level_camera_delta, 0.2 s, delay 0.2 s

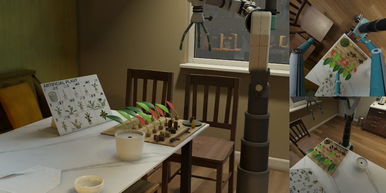R 304 256 2437, 0 100 -1, -27 0 -96, 175, tips 0 -96 200, 83 48 200, -83 48 200. Base. Camera 698, 0 22 98, 100 -1 0

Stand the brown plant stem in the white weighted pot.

R498499496500500500500 B546603609
